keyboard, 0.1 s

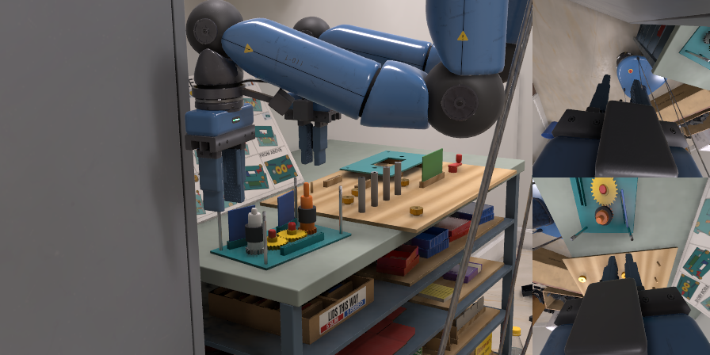R 78 321 1422, 0 100 0, -84 0 54, 17. L -67 277 1004, 0 100 0, 52 0 86, 39. Base. Camera 451, -1 24 97, 100 4 0

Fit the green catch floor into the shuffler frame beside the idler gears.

R> d18 f1 w16
